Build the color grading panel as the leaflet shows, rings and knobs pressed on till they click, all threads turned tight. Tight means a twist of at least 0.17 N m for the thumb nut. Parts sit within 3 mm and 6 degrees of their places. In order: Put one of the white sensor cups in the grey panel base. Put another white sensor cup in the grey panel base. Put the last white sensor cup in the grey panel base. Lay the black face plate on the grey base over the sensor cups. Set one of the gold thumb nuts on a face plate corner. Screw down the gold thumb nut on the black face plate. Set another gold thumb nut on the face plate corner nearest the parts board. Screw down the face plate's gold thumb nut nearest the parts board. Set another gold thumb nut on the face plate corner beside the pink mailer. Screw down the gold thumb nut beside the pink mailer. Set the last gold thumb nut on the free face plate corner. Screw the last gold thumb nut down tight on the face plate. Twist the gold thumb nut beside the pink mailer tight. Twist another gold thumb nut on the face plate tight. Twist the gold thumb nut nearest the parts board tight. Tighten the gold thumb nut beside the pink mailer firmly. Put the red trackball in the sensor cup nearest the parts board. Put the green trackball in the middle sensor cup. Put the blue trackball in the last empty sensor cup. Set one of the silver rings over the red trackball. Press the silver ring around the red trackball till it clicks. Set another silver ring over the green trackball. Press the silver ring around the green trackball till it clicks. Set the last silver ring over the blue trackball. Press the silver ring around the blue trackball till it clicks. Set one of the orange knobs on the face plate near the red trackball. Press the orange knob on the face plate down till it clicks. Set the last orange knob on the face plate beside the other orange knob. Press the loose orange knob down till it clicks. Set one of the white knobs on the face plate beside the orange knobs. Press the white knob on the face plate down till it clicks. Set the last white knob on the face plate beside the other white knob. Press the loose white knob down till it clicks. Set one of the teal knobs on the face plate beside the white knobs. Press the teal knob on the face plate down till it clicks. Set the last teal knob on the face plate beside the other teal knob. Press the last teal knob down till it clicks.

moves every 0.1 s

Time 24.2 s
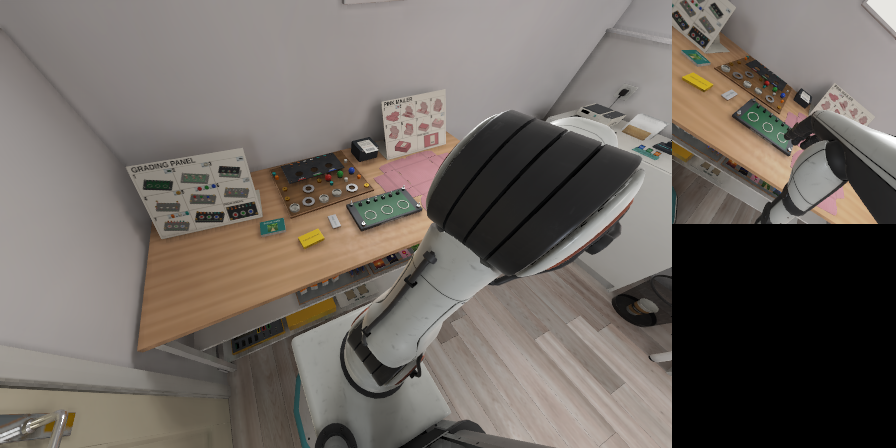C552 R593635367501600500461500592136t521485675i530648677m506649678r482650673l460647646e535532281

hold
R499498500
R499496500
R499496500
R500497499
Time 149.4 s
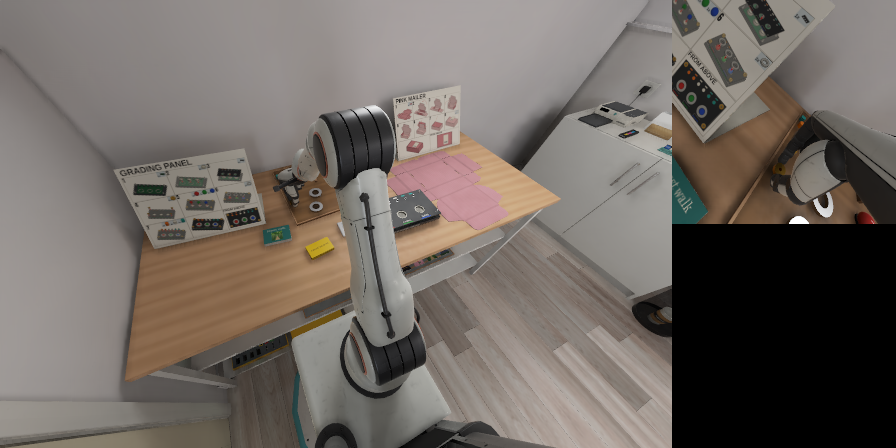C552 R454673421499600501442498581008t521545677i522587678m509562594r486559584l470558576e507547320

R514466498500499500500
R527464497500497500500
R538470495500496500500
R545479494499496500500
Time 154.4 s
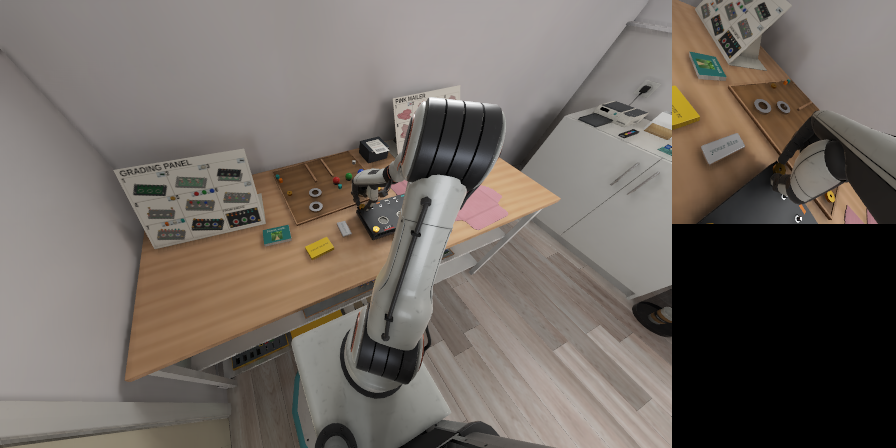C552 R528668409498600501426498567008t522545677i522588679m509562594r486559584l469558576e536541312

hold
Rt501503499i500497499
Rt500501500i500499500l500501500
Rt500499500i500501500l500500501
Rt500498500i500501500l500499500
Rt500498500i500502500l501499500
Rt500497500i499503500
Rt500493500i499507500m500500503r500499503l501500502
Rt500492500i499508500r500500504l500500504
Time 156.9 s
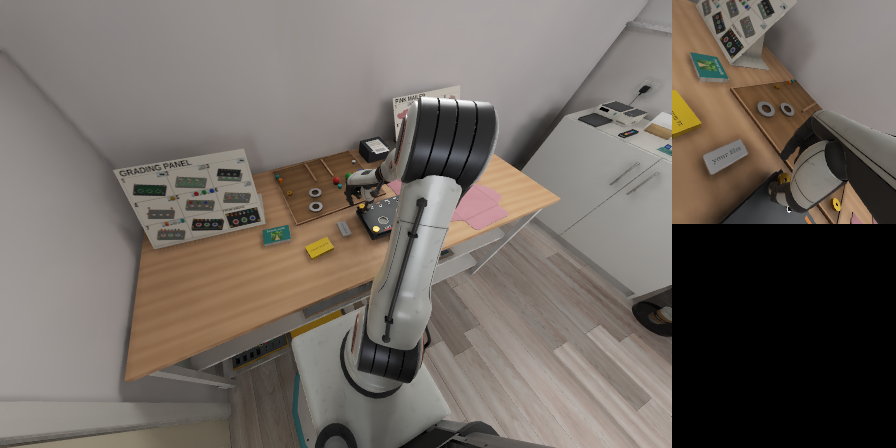C552 R524669407501600500425501567025t520534677i522598678m509562606r486557594l470555585e534541312

R525498482
R533500510t501501500
R522501529
R499501533
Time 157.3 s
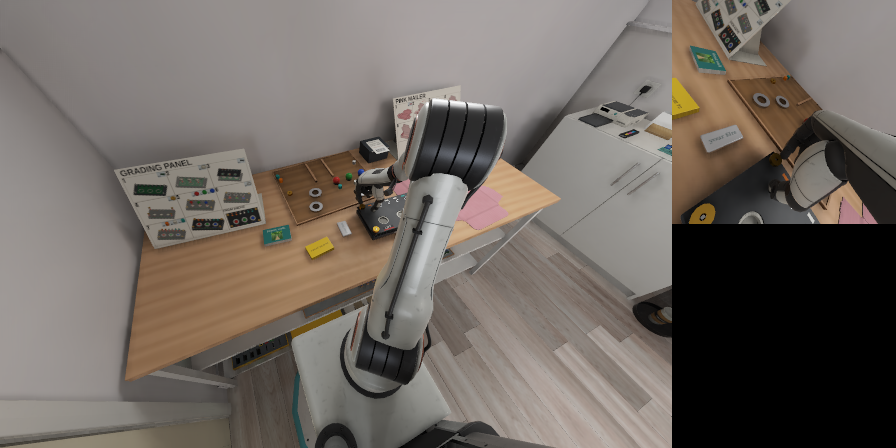C552 R533669412500600500425500567024t522535677i522598678m509562606r486557594l470555584e537542313

R476500518
R465499491
R477499471t498501500
R502498465t505506500
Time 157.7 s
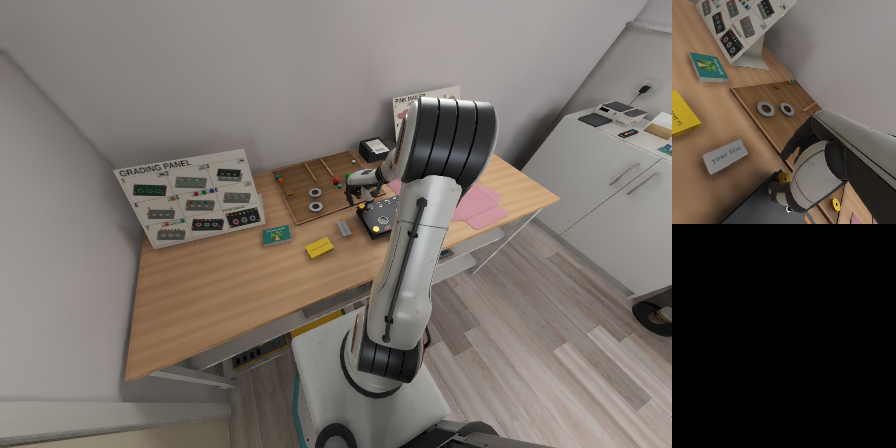C552 R524669407501600500425501567025t520534677i522598678m509562606r486557594l470555584e534541312

R525499481t502504499
R533499509
R522501529t500499500
R498501534t500499500i499494499
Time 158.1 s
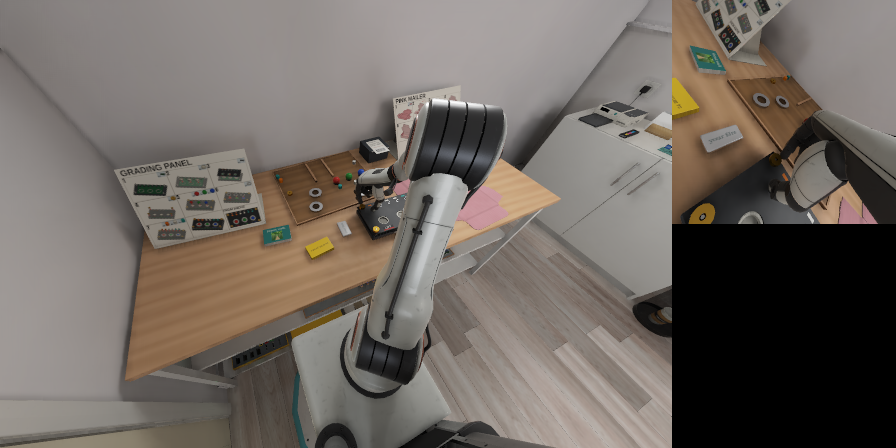C552 R533669412500600500425500567024t522535677i522598678m509562606r486557594l470555584e537542313

R475500517
R466499491
R478499471
R502498465t505507500
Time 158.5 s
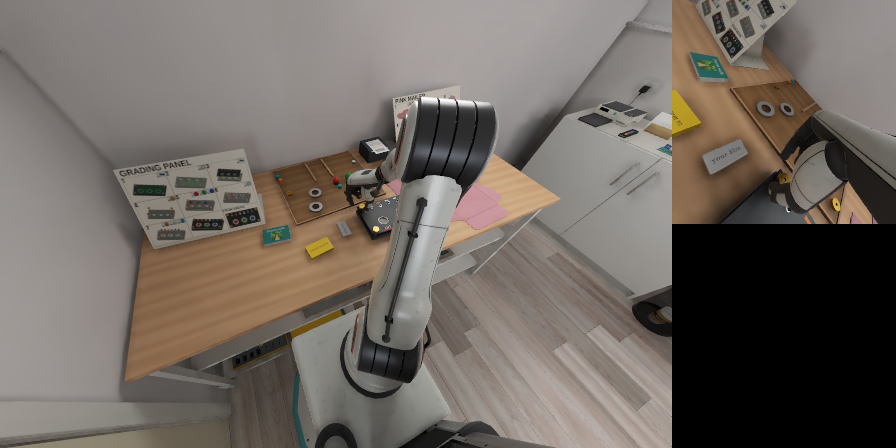C552 R524669407501600500425501567025t521534676i521598678m509562606r486557594l470555584e534541312

R524499481
R534499509t500501500
R522500529
R499501534t500499500
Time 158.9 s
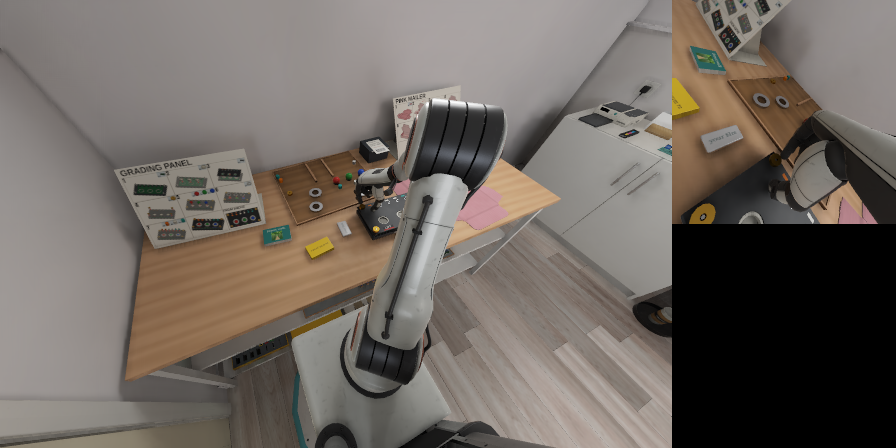C552 R533669412500600500425500567023t521535677i521598678m509562606r486557594l470555584e537542313

R476501518
R466499491
R478499470
R503498465t505507500
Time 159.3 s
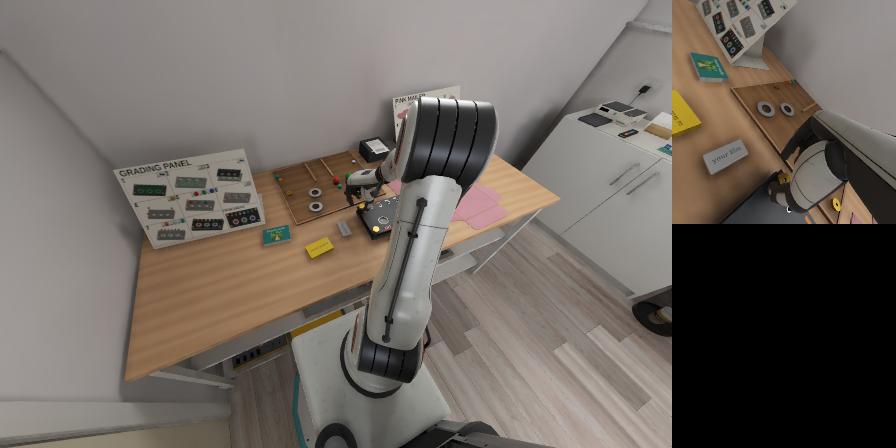C552 R524669407501600500425501567025t521534677i521598678m509562606r486557594l470555584e534541312

R525499482
R534499509t500501500
R522500529
R499501534
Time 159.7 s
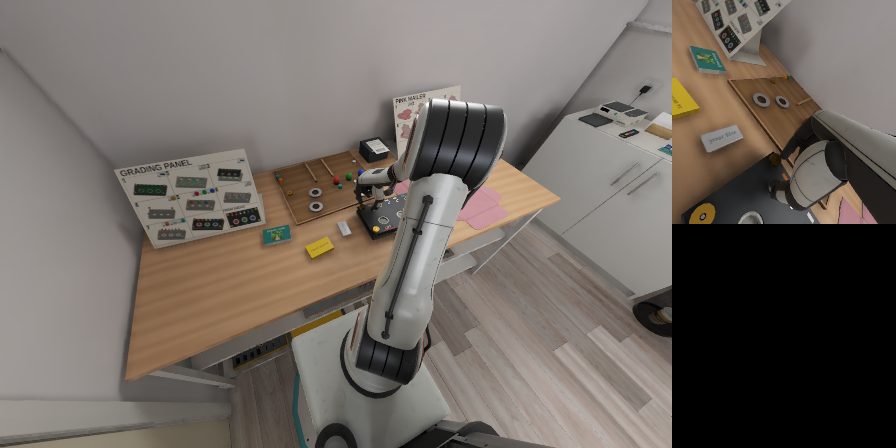C552 R533669412500600500425500567024t522535677i521598678m509562606r486557594l470555584e537542313

R475500518
R466499490
R478499477
R503499485t505506499
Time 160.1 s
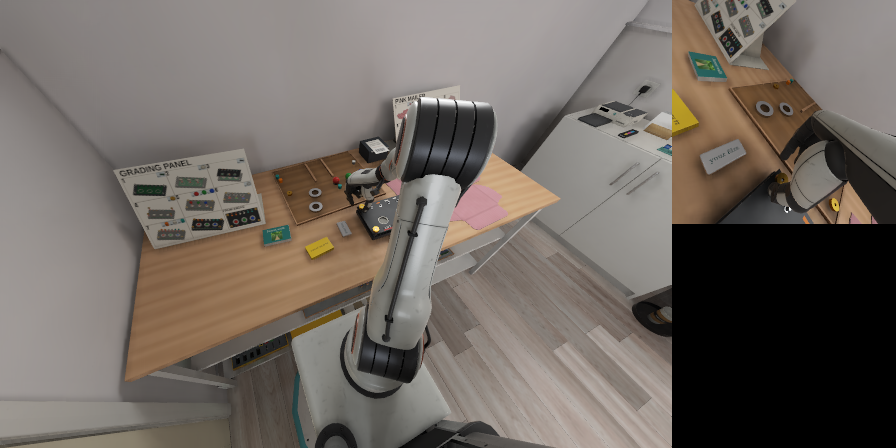C552 R524669409501600500425501567025t520533677i521598678m509562606r486557594l470555584e534541313

R518499498t503506499
R514500501t501501500
hold
Rt500499500
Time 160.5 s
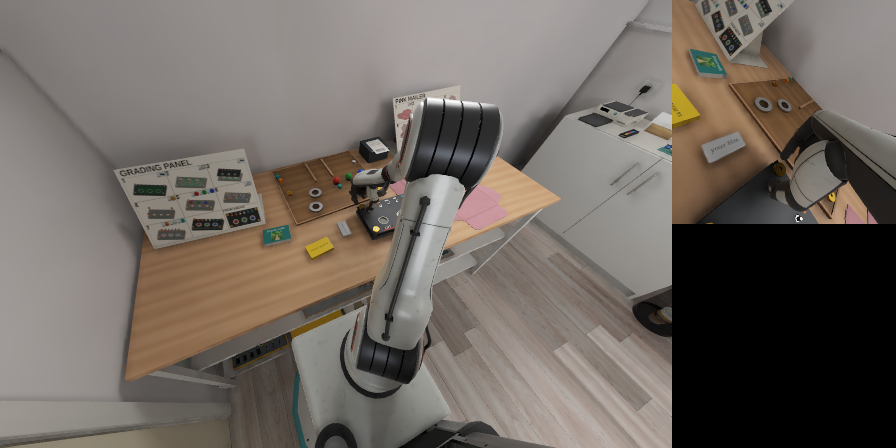C552 R528669409500600500426500567023t522536677i521598678m509562606r486557594l470555584e535541312

hold
R500499493
R500499480
R506499483
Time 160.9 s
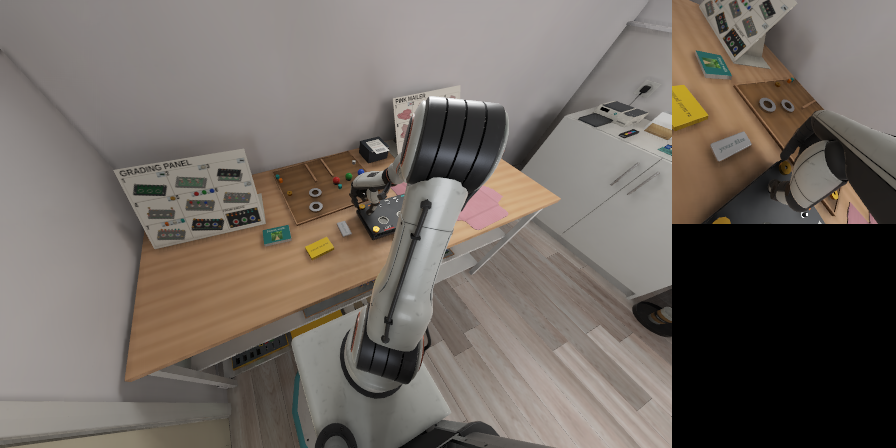C552 R529669404501600500425500567023t522535676i521598678m509562606r486557594l470555584e535540310

R519499507
R518499528i500499500
R499500534i500494499
R476500518
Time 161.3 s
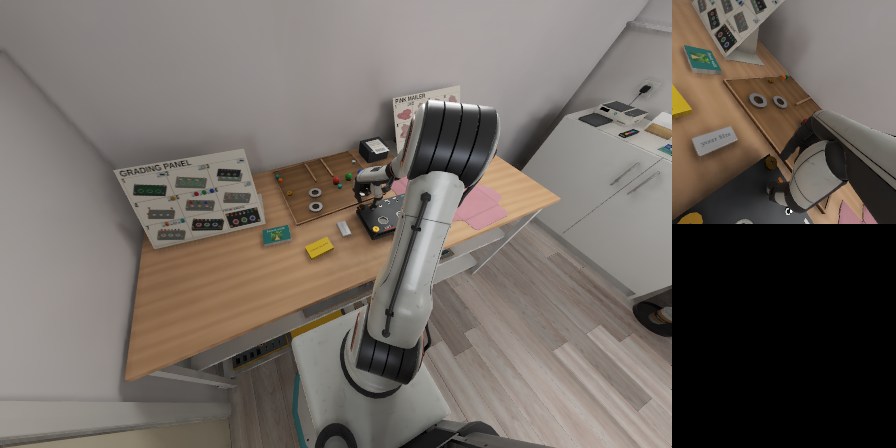C552 R530669414500600499425501567026t524532677i522598678m509562606r486557594l470555584e537543315

R465499491i500499500
R477499471
R502499465t505506500
R525499481
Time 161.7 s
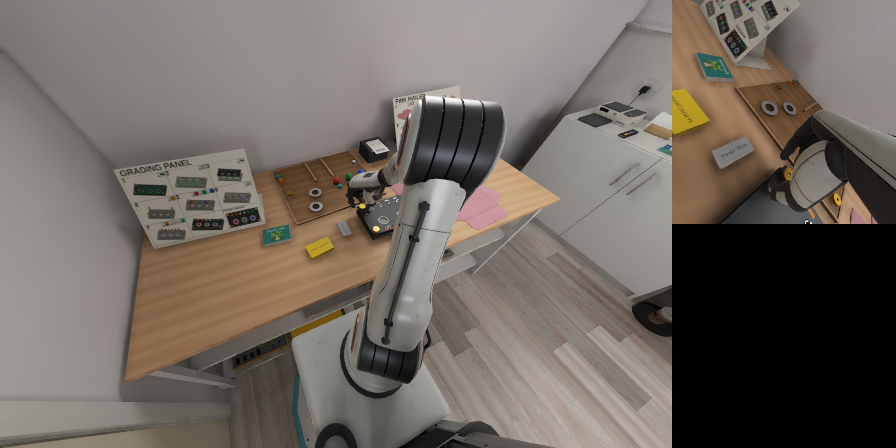C552 R526669404501600500426500567023t522535677i522598678m509562606r486557594l470555584e534540309

R534499510t500501500
R522500529
R498501534
R475500517
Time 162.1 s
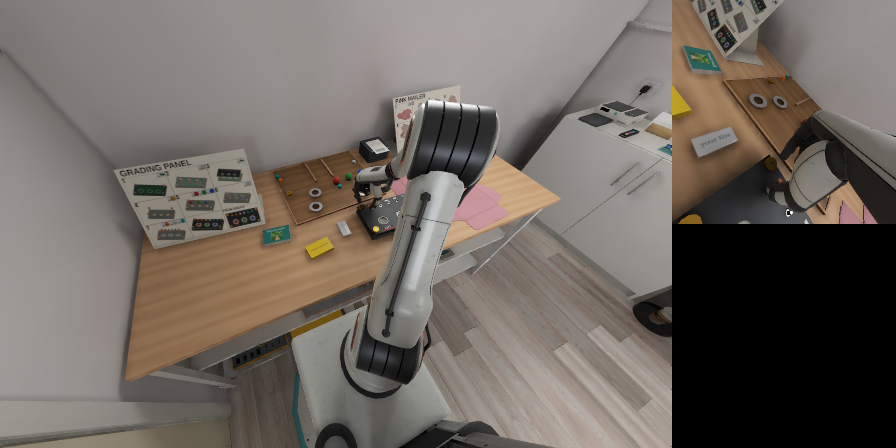C552 R530669414500600499425501567025t524533677i522598678m509562606r486557594l470555584e537543316

R467499490
R478499471
R502499465
R524499481
